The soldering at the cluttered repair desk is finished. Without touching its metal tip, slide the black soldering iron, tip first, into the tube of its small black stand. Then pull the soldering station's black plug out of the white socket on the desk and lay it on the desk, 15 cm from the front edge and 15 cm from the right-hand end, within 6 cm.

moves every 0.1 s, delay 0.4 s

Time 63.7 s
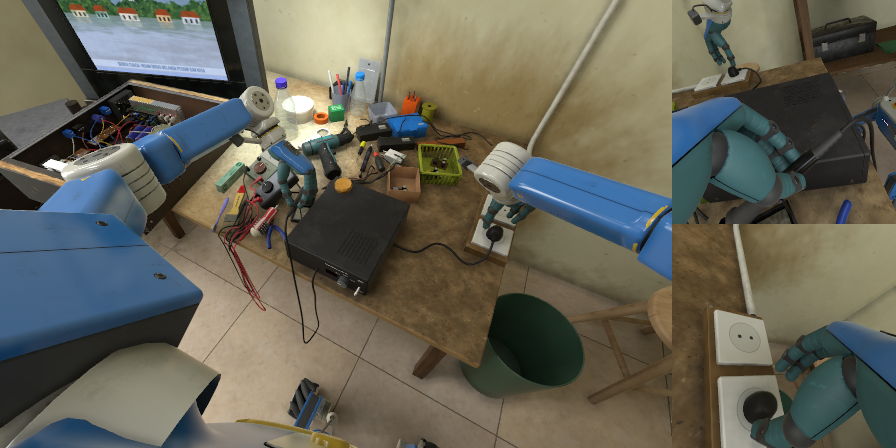C552 R595638361500600500595500532056t515511624i524582625m506582625e601564278 L477632371493590457402501518009t516465624i524441625m507441625e421577328

hold
hold
hold
hold
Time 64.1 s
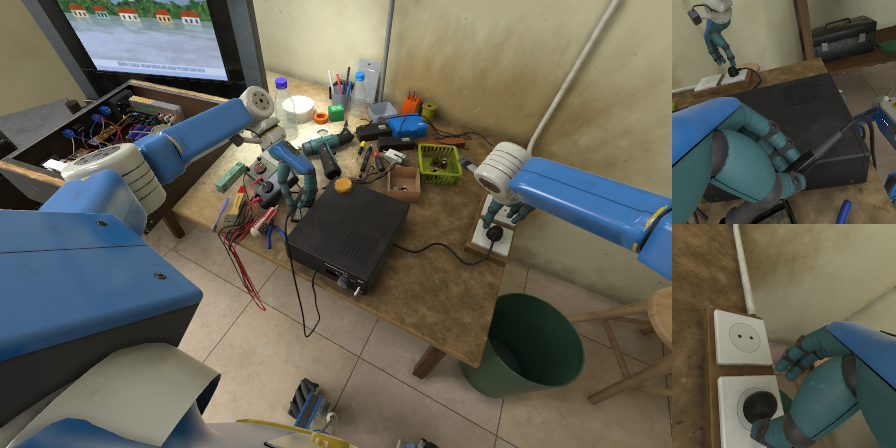C552 R595638361500600500595500532056t515511624i524582625m506582625e601564278 L477632371493590457402501518009t516465624i524441625m507441625e421577328

hold
hold
hold
hold
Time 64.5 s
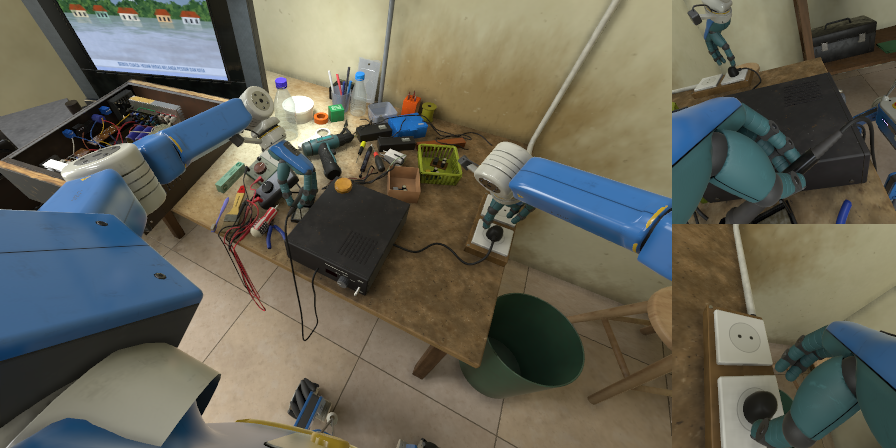C552 R595638361500600500595500532056t515511624i524582625m506582625e601564278 L477632371493590457402501518009t516465624i524441625m507441625e421577328

hold
hold
hold
Rt500502500 Lt501483494i499509497m499509496
